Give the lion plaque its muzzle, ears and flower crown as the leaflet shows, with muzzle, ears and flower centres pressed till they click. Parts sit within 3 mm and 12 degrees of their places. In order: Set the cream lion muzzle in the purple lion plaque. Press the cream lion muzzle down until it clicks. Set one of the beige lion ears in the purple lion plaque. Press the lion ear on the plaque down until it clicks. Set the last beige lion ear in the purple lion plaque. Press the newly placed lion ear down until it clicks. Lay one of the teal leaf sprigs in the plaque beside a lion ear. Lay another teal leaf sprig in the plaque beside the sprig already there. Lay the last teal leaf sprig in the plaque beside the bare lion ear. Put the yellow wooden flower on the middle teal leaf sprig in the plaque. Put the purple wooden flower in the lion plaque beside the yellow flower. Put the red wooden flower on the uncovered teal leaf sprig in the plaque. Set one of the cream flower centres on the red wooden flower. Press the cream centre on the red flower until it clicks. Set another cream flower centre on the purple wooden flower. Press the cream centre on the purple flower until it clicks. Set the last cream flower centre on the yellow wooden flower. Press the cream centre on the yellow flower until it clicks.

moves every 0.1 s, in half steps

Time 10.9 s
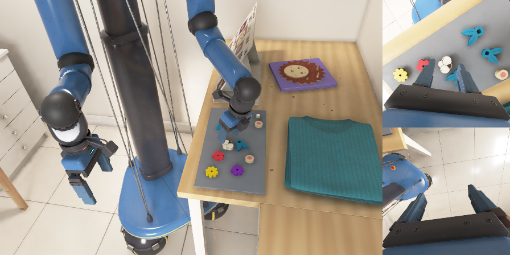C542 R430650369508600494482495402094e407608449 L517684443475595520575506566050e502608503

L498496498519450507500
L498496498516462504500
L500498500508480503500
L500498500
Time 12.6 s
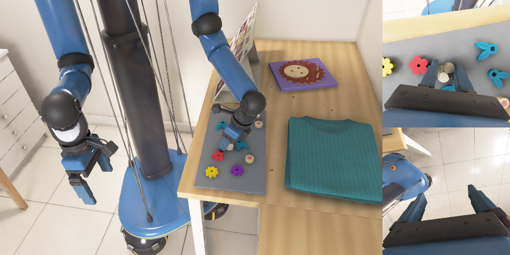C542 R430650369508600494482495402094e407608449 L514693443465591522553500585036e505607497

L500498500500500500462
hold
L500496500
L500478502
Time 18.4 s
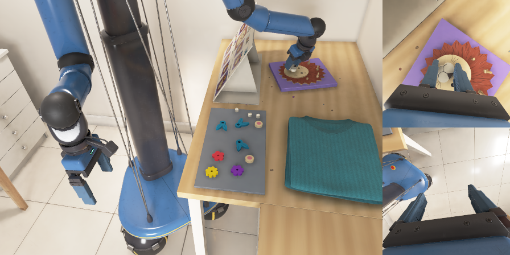C542 R430650369508600494482495402094e407608449 L597686550483591537590500543035e535601516

L500522498
hold
L500504500
hold
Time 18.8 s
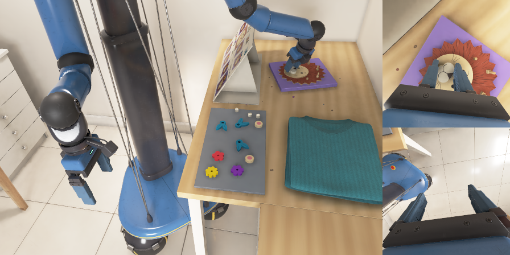C542 R430650369508600494482495402094e407608449 L598688550483591537590500543035e537600516

hold
L498504500500500502511
hold
hold
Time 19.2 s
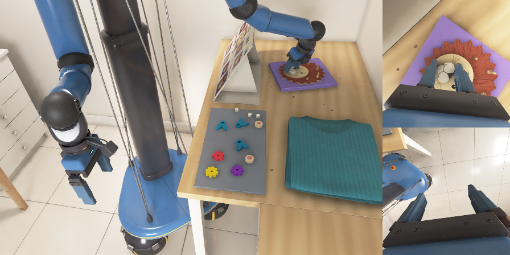C542 R430650369508600494482495402094e407608449 L597689550482591537590500543046e537600516

hold
hold
hold
L502490502
L506472503
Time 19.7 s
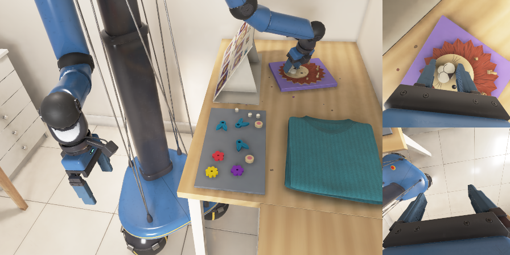C542 R430650369508600494482495402094e407608449 L598688550482591537590500543046e537600516

L517470509
L534486517
L536504518
L519516507
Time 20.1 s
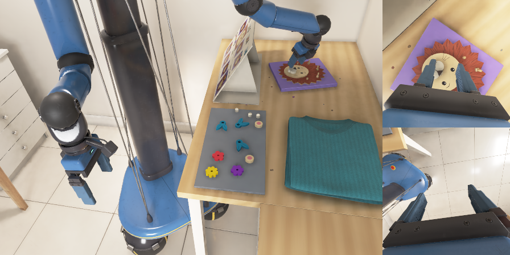C542 R430650369508600494482495402094e407608449 L603685553482591537590500543046e543597518

L504522501
L500522498
L500526500
hold
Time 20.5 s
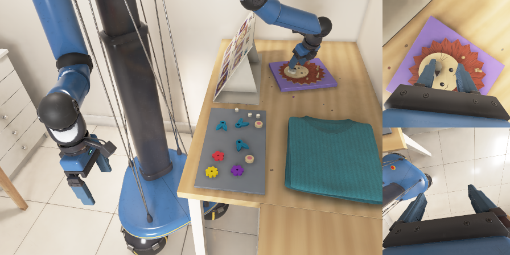C542 R429650369508599494482496402094e407608449 L604686553482591537590501543047e548594519

hold
hold
L500498500
L499470496
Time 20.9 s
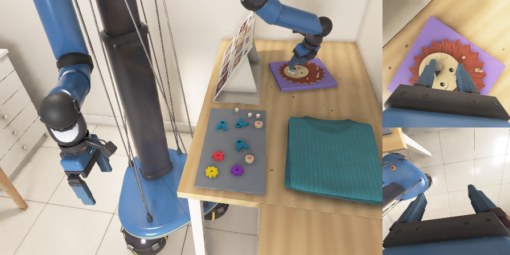C542 R430650369508600494482495402094e407608449 L604686553481591536590502543046e546595519

L496444475496506501500
L487432450491514509500
L482426433488520512500
L479424426484526514500
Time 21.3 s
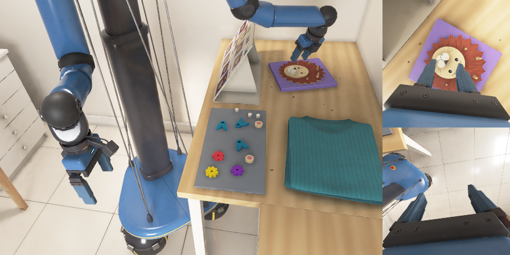C542 R431650369508600494482495402094e407608449 L602672544480592533594509534046e537600515

L476430420480532511500
L472440415479540505500
L467452408480550499500
L462464405482558495500
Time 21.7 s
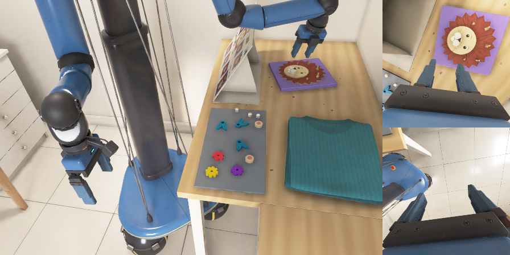C542 R431649369508600494482495402094e407608449 L596659525485596525599515502046e525605510

L458478403487562490500
L454488402494562487500
L452496404498562486500
L449502405500560486500
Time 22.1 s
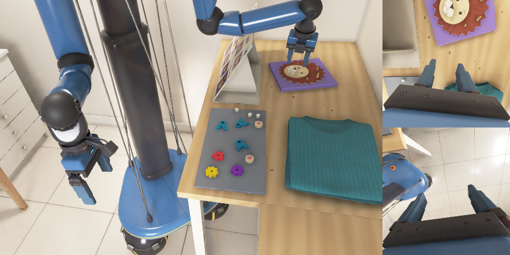C542 R430650369508600494482495402094e407608449 L587655504506597522590505456046e506608508

L445506407500560486500
L443510409500560486500
L443514409500560488500
L441516408497562491500
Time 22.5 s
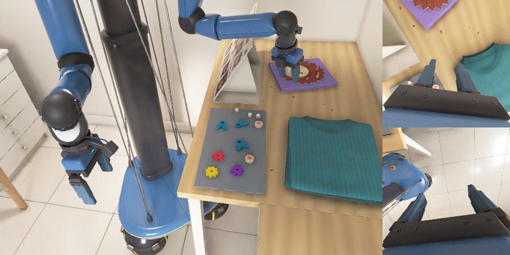C542 R430650369508600494482495402094e407608449 L575658484525595517561498421046e492608514

L439518408495562491500
L439522408495562491500
L439522406495562491500
L437520406495560491500
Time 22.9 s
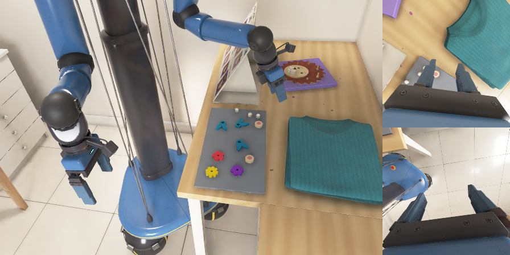C542 R430650369508600494482495402094e407608449 L562662463536593501519493402046e488607522

L437522408498562488500
L437524410498562486500
L436530412498562484500
L436536414500562484500
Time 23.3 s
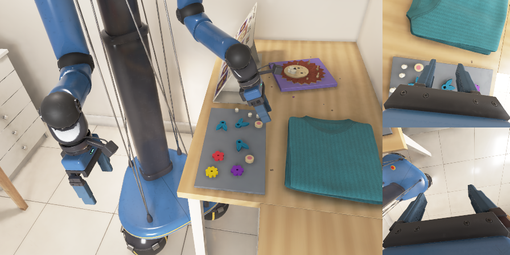C542 R430650369508600494482495402094e407608449 L549668443542589482472494404046e492606526

L438548416500564486500
L443556423500562488500
L453554438499552492500
L464542456499540496500
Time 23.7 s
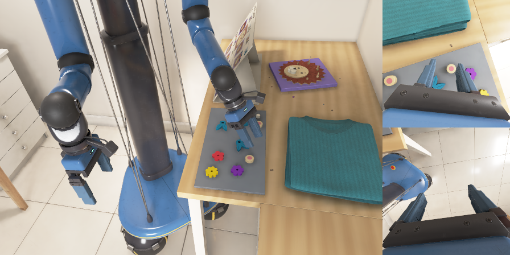C542 R430650369508600494482495402094e407608449 L537679427539585465434500425046e496607522

L479524479500524498500
hold
L498500498
hold
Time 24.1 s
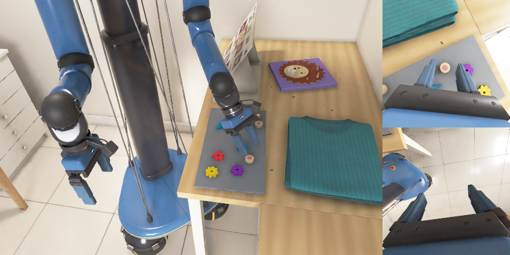C542 R430650369508600494482495402094e407608449 L534682424536585462426501432046e497608521

L500504500
L503526494
L505546491
L507544493
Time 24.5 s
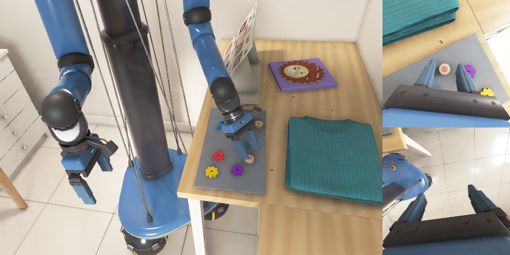C542 R430650369508600494482495402094e407608449 L535688423536585461426500432046e497608518

L505528495
L502512498
L500502500
hold
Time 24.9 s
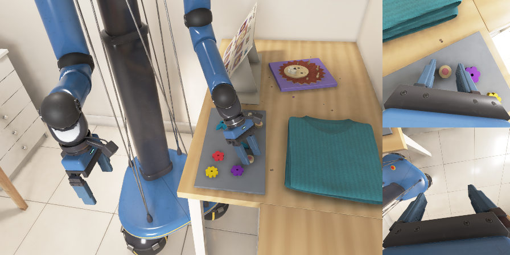C542 R430650369508600494482495402094e407608449 L536692422536585461426500432046e498608515

hold
L500500500498500500460
L500500500498500500460
L500500500500500500460
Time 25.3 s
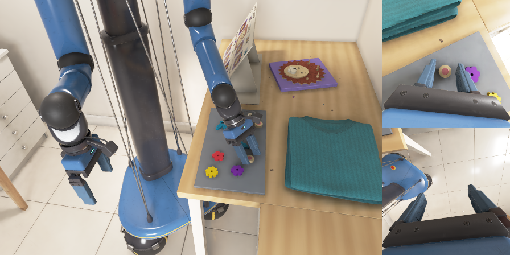C542 R430650369508600494482495402094e407608449 L535692422536585461426500432046e498608516

hold
hold
L500500500500500500463
hold
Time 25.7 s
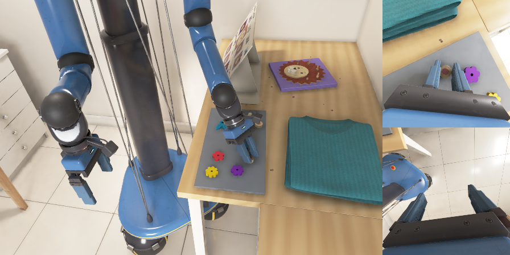C542 R430650369508600494482495402094e407608449 L535692422536585461426500432028e498608516

hold
L500496500
L500476500
L504454503500496500500
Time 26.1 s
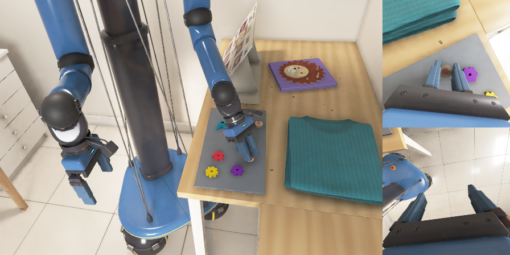C542 R431650369508600494482495402094e407608449 L536688422536585461427500432027e498608517

L519442519502476502500
L539436538501456506500
L555440553501444504500
L565450566502440502500
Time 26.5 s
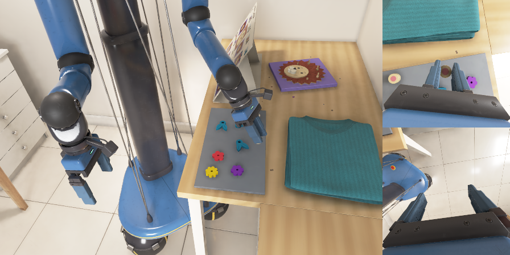C542 R430650369508600494482495402094e407608449 L545675431544586475453498412027e496608520

L572462574504440501500
L575472578506442499500
L577478580506442499500
L575482580508440499500
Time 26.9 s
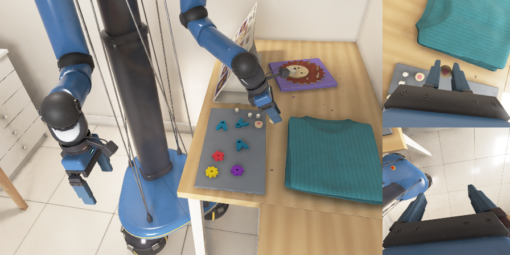C542 R430650369508600494482495402094e407608449 L561669448549587499496501400027e494608520

L573482582510438498500
L572482584510438498500
L572484584510440498500
L570486583510440498500
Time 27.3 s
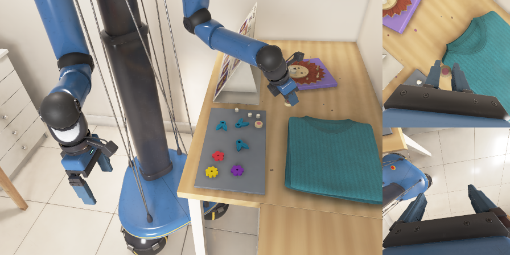C542 R430650369508600494482495402094e407608449 L577665467544586527541508409027e497608512

L568486585512442498500
L564488586514444498500
L562492586512444500500
L560494588512442500500
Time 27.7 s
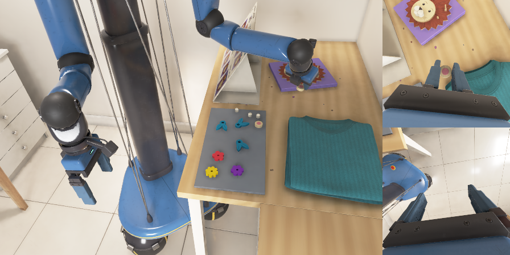C542 R430650369508600494482495402094e407608449 L590663486527582550575514436027e508608503

L555496589510440500500
L553496591509438497500
L549502592507438495500
L545510592503442494500
